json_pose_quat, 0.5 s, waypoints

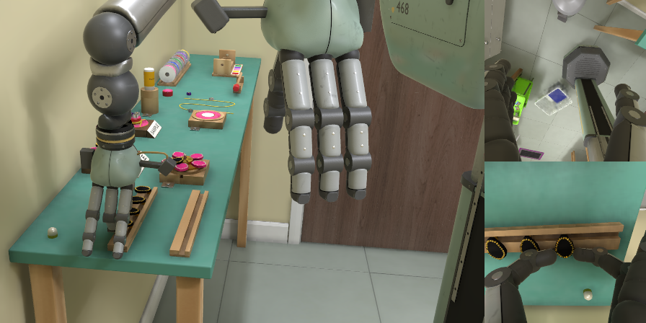R 552 -148 16, 0 -4 -100, 30 95 -4, 19, tips 0 -19 129, 23 99 133, 0 17 131, -23 102 129. L 404 270 311, 0 0 -100, 0 -100 0, 126, tips 0 76 145, 23 -74 147, 0 -74 147, -23 -74 147. Base. Camera 570 704 488, -24 -89 -39, -97 24 4
{"right": {"position": [0.552, -0.148, 0.016], "rotation": [0.001, 0.154, 0.988, -0.021], "gripper": 0.019, "thumb": [0.000, -0.019, 0.129], "index": [0.023, 0.099, 0.133], "middle": [0.000, 0.017, 0.131], "ring": [-0.023, 0.102, 0.129]}, "left": {"position": [0.404, 0.270, 0.311], "rotation": [0.001, 1.000, 0.000, -0.001], "gripper": 0.126, "thumb": [0.000, 0.076, 0.145], "index": [0.023, -0.074, 0.147], "middle": [0.000, -0.074, 0.147], "ring": [-0.023, -0.074, 0.147]}, "base": [0.000, 0.000, 0.000]}

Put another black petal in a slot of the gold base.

{"right": {"gripper": 0.003, "thumb": [0.000, -0.017, 0.127], "index": [0.023, 0.095, 0.135], "middle": [0.000, 0.011, 0.129], "ring": [-0.023, 0.095, 0.135]}}
